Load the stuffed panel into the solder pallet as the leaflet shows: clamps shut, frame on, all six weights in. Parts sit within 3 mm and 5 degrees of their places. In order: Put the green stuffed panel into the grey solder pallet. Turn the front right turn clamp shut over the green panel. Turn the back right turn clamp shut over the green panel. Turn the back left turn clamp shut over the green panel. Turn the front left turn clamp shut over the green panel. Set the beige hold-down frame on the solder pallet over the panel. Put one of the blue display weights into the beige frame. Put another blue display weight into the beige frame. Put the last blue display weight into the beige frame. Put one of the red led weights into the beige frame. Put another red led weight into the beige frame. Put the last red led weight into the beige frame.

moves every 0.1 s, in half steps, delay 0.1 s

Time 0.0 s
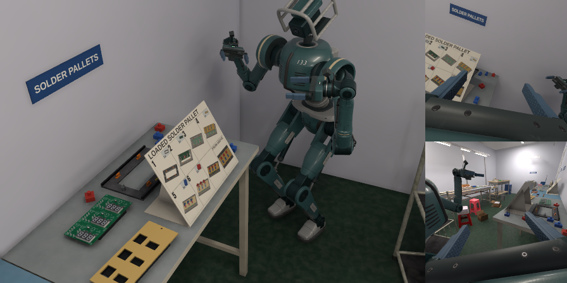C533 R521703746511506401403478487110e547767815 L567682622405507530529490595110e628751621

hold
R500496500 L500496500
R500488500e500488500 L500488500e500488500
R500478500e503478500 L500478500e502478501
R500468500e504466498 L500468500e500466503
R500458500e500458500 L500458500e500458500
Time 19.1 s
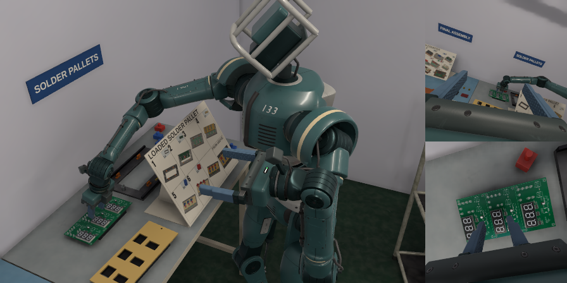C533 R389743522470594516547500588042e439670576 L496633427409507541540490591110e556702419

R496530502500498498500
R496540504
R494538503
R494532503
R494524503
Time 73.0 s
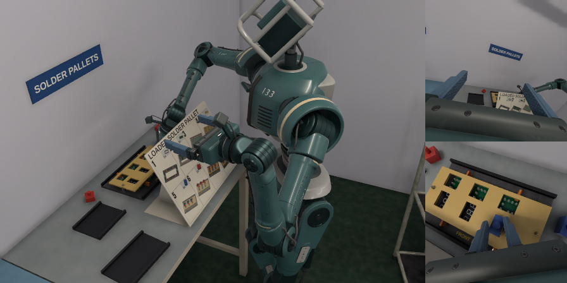C533 R428749609448585493484499599028e488664669 L478633468423507563563490577110e534702444

R506462532499498503500
R515474571498496507500
R523490598499494509500
R526502610498494507500
R525508604498494507500
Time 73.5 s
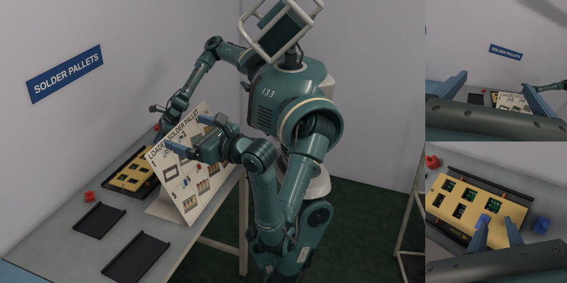C533 R431742621446583491482499598033e501660678 L478633468423507563563490577110e534702444

R523508596498496507500
R518504579498496507500
R512502560
R507500534499498503500
R502502516
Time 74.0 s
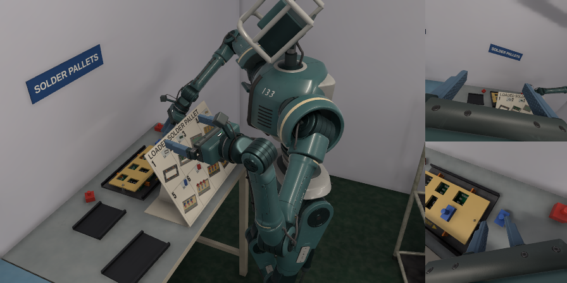C533 R437744644442580487478500597033e520657685 L479633468423507563563490577110e534702444

hold
R501500502
hold
hold
R488516496500496500500
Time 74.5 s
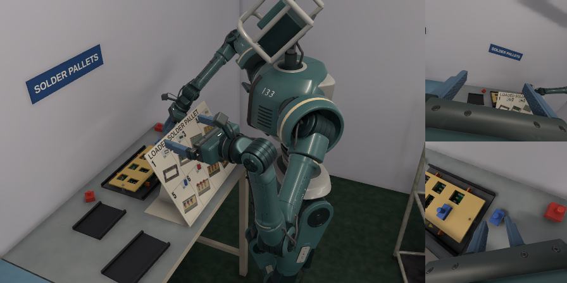C533 R437744646441580486477500597033e522656686 L478633468423507563563490577110e534702444

R476532492500490500500
R472538489502490499500
R475534490502492499500
R480524493
R489514498
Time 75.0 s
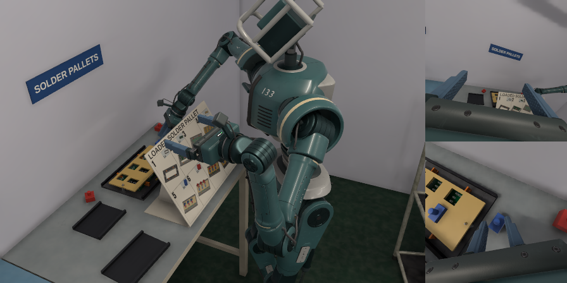C533 R432751645443580483471499596033e513659683 L478633468423507563563490577110e534702444

R496508500
R500502500
hold
R500498500500500500467
hold
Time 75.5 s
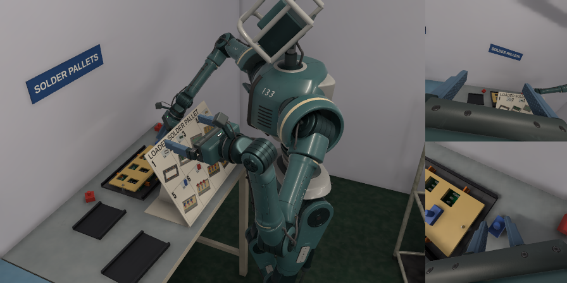C533 R430753644443580483470499596033e511660682 L478633468423507563563490577110e534702444

R500500500
hold
hold
hold
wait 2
R500482500
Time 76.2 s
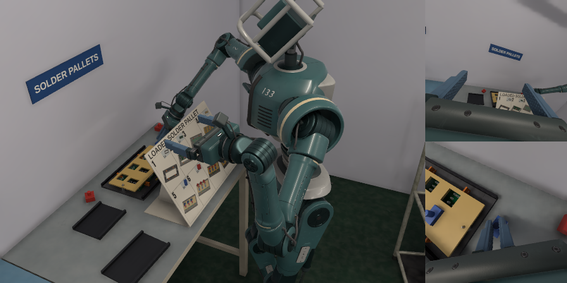C533 R430753644443580483470499596013e511660682 L478633468423507563563490577110e534702444

R500460496
R494440472
R489432444
R483446419500498500500
R480462400
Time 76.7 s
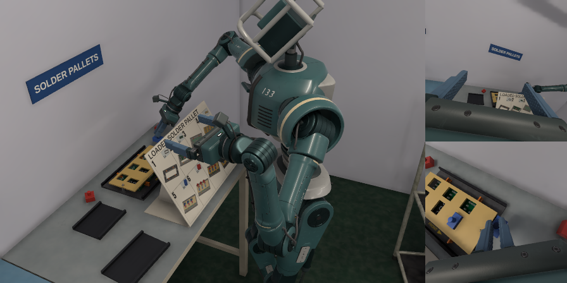C533 R429740637443580483471499596013e514658683 L478633468423507563563490577110e534702444

R477478391498498501500e427504473
R477488391
R478496393500498500500
R482506393
R483514401500498500500
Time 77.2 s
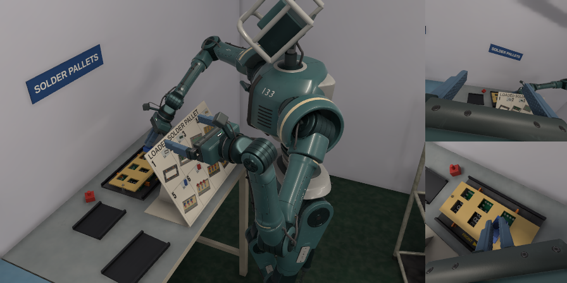C533 R423736611443580482469499595013e495660675 L478633468423507563563490577110e534702444

R484520416
R488526440
R493528464
R496518484
R500508496
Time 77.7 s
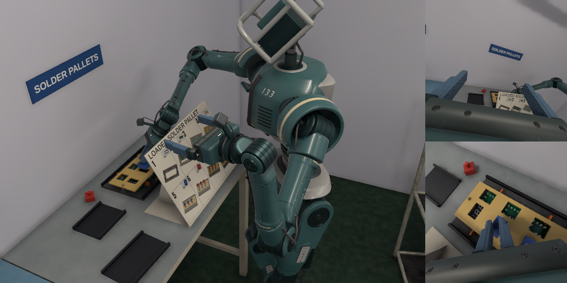C533 R419742591443580482468499595013e480665662 L478633468423507563563490577110e534702444

hold
hold
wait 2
R498504501500498500500
R498508501
R501510502500498500500
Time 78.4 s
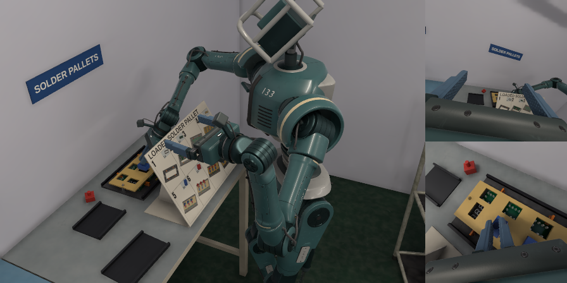C533 R419743591443580481468499595013e480666661 L478633468423507563563490577110e534702444

R500510500
R500512500
R500512500
R500510500
R500510500
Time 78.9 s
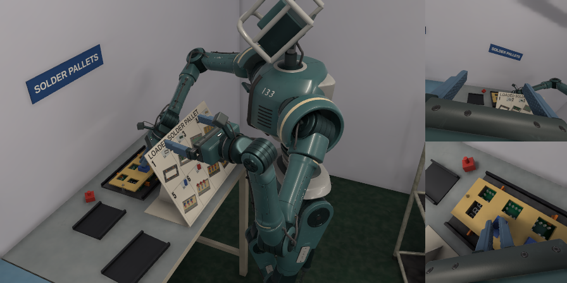C533 R419746591443580481467499594013e480667661 L478633468423507563563490577110e534702444

R500512500
R501512502
R500512500
R500510500
R500500500
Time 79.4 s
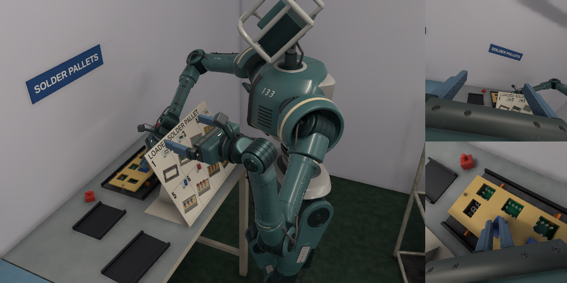C533 R419748591443580481467499594013e480669660 L478633468423507563563490577110e534702444

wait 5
R500500500500500500516
hold
hold
hold
hold
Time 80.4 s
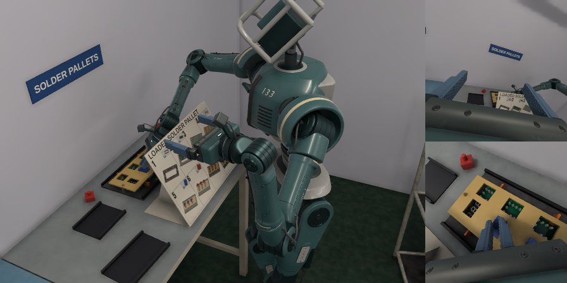C533 R419748591443580481467499594013e480668660 L478633468423507563563490577110e534702444

hold
hold
hold
R500498500
R500484500
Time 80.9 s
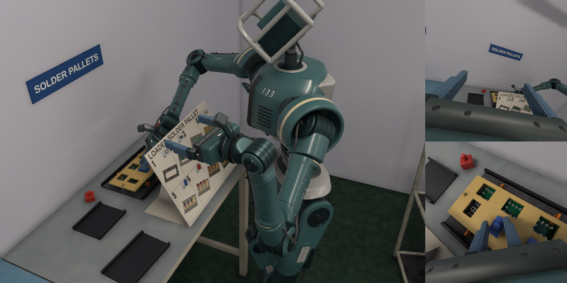C533 R419748591443580481467499594029e480668660 L478633468423507563563490577110e534702444

R500470504499500503500
R499472524496496512500
R501482547492490523504
R508486570486488531500
R517486581483486534500
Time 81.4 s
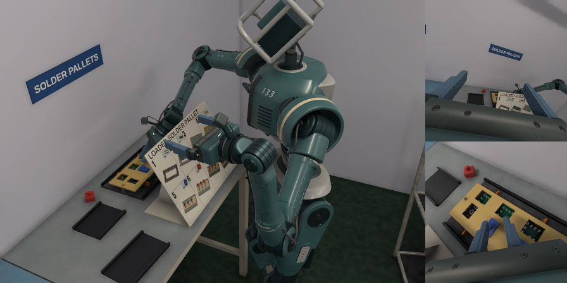C533 R419743598435572475463499593033e485667667 L478633468423507563563490577110e534702444

R525488576484488530500
R531490563488492524500
R532492554491494521500
R537494552492494518500
R545494549493496516500
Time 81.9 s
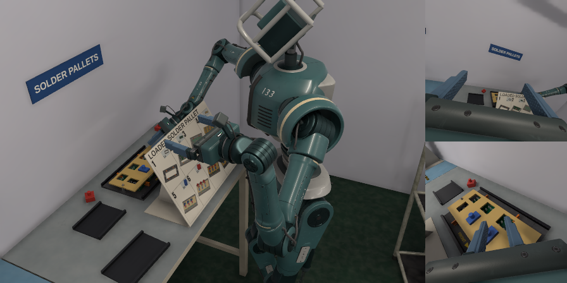C533 R426740614424553462455500589033e506665680 L478633468423507563563490577110e534702444

R552492546491498516500
R564492548491498516500
R578492547491498516500
R591492535492498514500
R599492522494496511500
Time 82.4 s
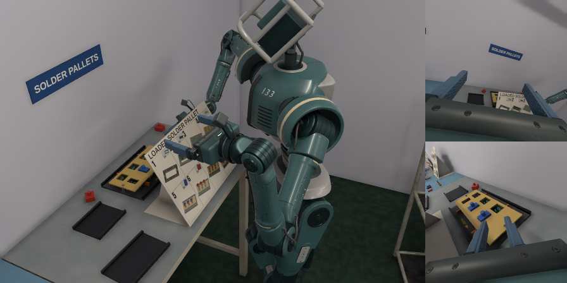C533 R445738629418537456453500588033e517657684 L478633468423507563563490577110e534702444

R602494509496496506500
R604496502499494503500
R602498497502492499500
R604502496502492495500
R603506499507492491500
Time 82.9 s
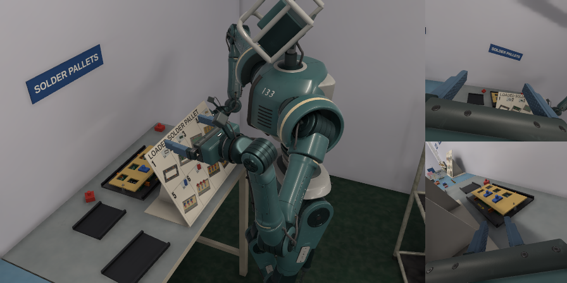C533 R473737630420534451448500585033e522650685 L478633468423507563563490577110e534702444

R603512501509494486500
R604516507514494480500
R603520511518494474500
R599520517522494468500
R592520520523496465500
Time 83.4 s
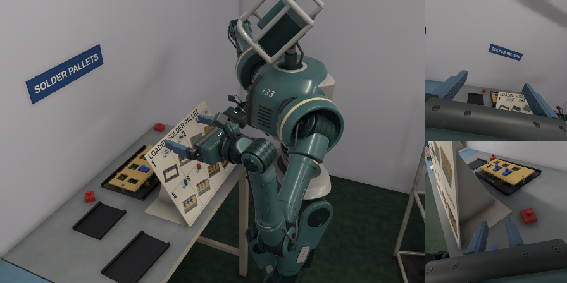C533 R501741632430554453443499582033e524644685 L478633468423507563563490577110e534702444

R571516517521498470500
R550512513515498477500
R529506508509498486500
R513504506505500492500
hold
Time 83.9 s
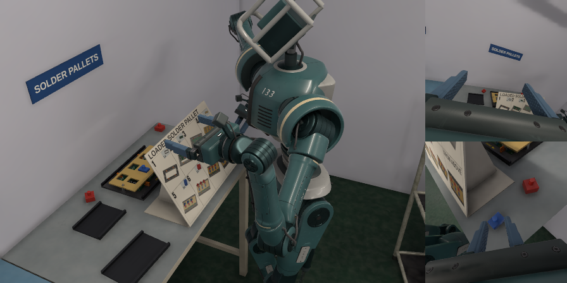C533 R515744636444573461442499582033e524637684 L478633468423507563563490577110e534702444

hold
hold
R491514488
R483528479
R478534476
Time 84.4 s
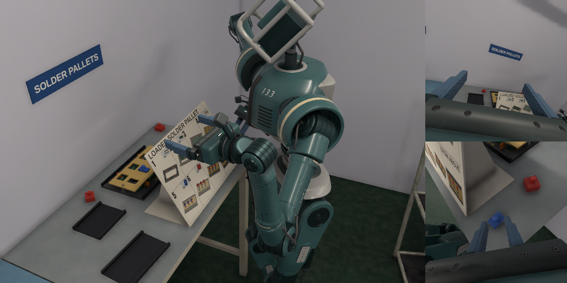C533 R515745635445574462442500582033e524638684 L478633468423507563563490577110e534702444

R478532481501500502500
R484524487
R491514493
R496506495
hold
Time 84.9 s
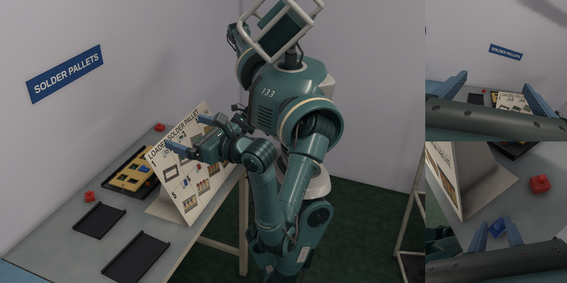C533 R510752630445574462442499582033e522647685 L478633468423507563563490577110e534702444

hold
R500498500500500500467
hold
R500500500
hold
hold
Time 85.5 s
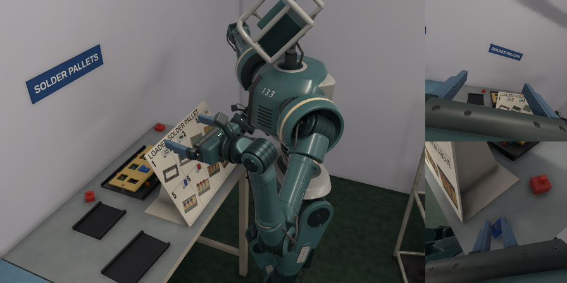C533 R510752630445574462442499582020e522647685 L478633468423507563563490577110e534702444

hold
hold
hold
R500482500
R494466502500498500500
R469466503496496506500
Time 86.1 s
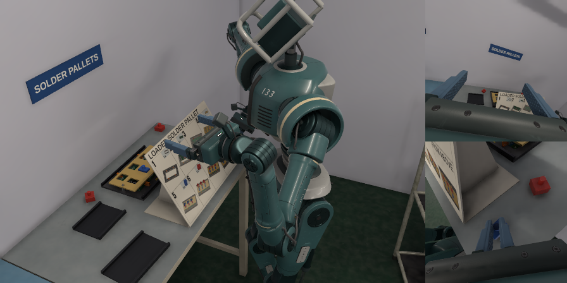C533 R510751630445574462442499582013e522646685 L478633468423507563563490577110e534702444

R438472505490492513500
R413476508487490516500
R400474509486492518500
R394474505486494518500
R394474503484496519500
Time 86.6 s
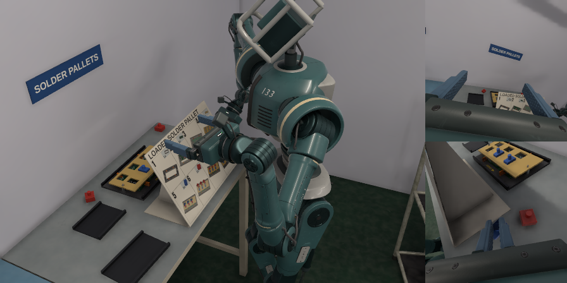C533 R493743632440564452437499578013e525638684 L478633468423507563563490577110e534702444

R392478499484500519500
R395482496484504519500
R393484490486508518500
R394484486486510518500
R395486479487512516500
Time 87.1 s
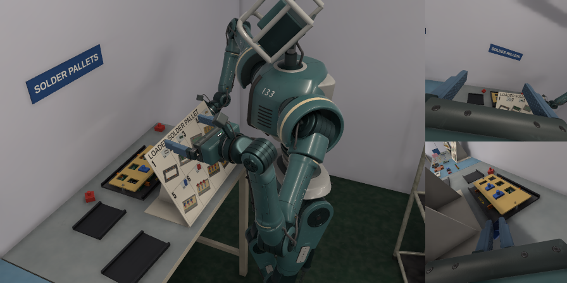C533 R461737631429544445438500579013e523644685 L478633468423507563563490577110e534702444

R397488473491514514500
R401490466493514509500
R405492460497512503500
R410494451502512499500
R418498444506510493500
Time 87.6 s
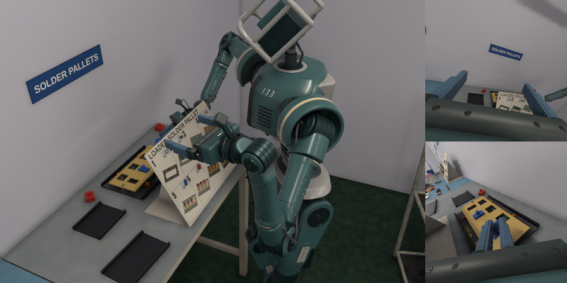C533 R437735623420534450447500585013e515659684 L478633468423507563563490577110e534702444

R429502440506508489500
R439502436506506487500e449538473
R447504435507504484500
R453508430511502483500
R462514425512500480500
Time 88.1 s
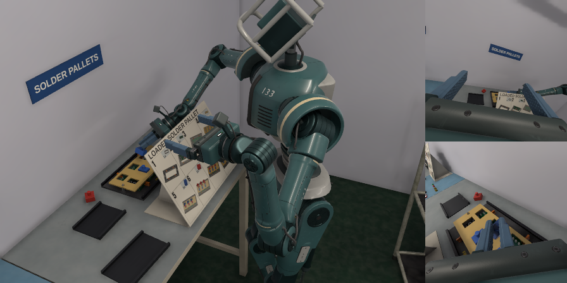C533 R417735607420543458453500588013e503670677 L478633468423507563563490577110e534702444

R468516418514500475500
R475520409515498473500
R488520408515496473500
R499518415514494475500
R506514433512494480500
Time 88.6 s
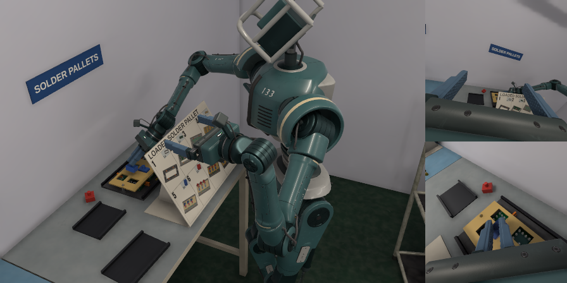C533 R409740582434566464452499587013e481671662 L478633468423507563563490577110e534702444

R508512454508496486500
R505508474503498492500
R502504489
R501500497499500498500
hold
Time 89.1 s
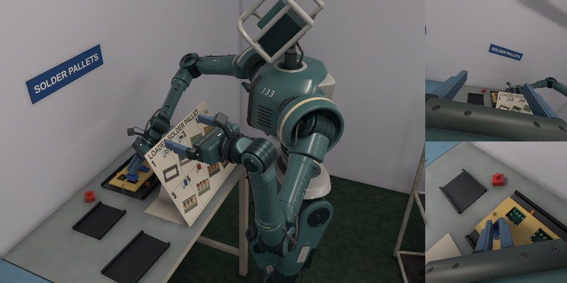C533 R410742574441574467449499586013e473669652 L478633468423507563563490577110e534702444

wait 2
R500502500
R500508500
R500510500500498500500
R500510500
R500512500
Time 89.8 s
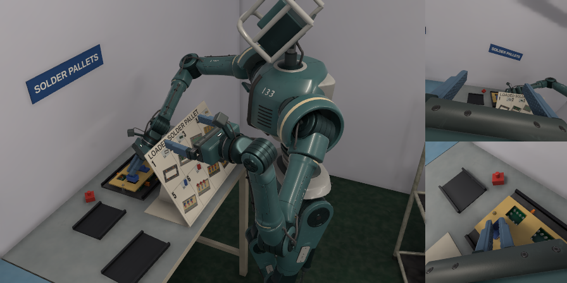C533 R410743574442574466449499586013e473669651 L478633468423507563563490577110e534702444

R500512500
R500512500
R500512500
R500510500
R500510500
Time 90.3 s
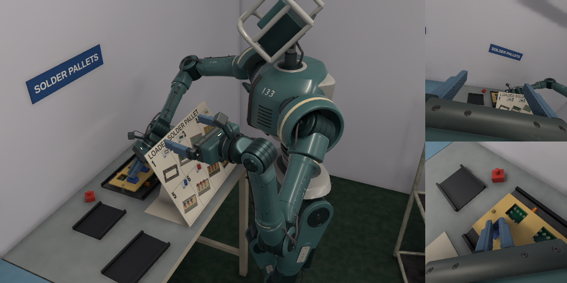C533 R410746574442574466449499586013e473671651 L478633468423507563563490577110e534702444

R500512500
R500512500
R501510502
R500500500500500500500
hold
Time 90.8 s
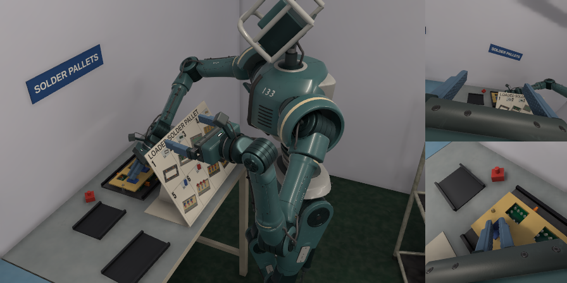C533 R410748573441573466448499586013e473672650 L479633468423507563563490577110e534702444

hold
hold
hold
hold
R501500502502500499516
hold
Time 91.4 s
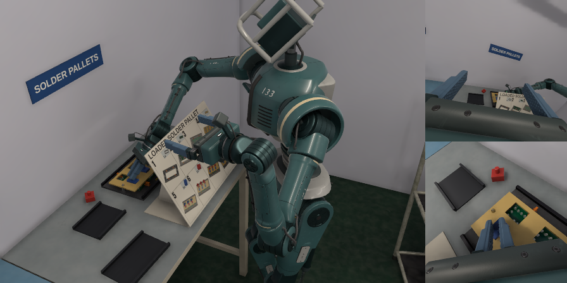C533 R410748573441574466448499586014e473672650 L478633468423507563563490577110e534702444

hold
hold
R500498500
R500484500
R496468500500502500504
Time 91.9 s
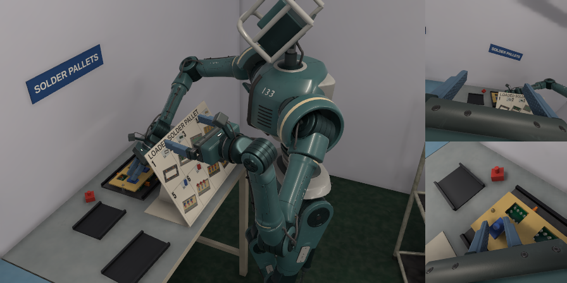C533 R410747574442574466448498586029e473672650 L478633468423507563563490577110e534702444

R467468487499504498500
R433478472499504498500
R411492459501504497500
R404504458502506499500
R410510462500506500500
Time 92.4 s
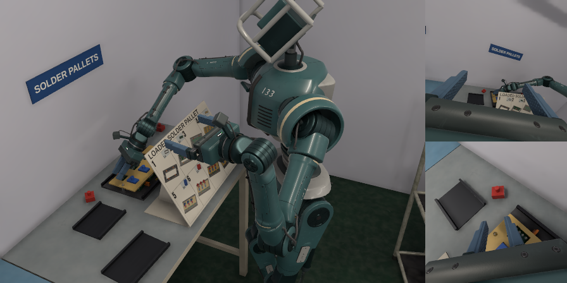C533 R395742568442575469451499587033e467668642 L478633468423507563563490577110e534702444

R423510468500504500500
R439504475500504500500
R457502483
R475502490500502500500
R490502497
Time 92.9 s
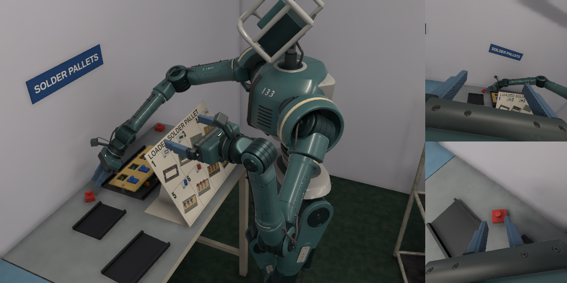C533 R378742561440575471454499589033e462670623 L478633468423507563563490577110e534702444

R498502501
hold
hold
hold
R488516496500510500500
R473532491500518500500
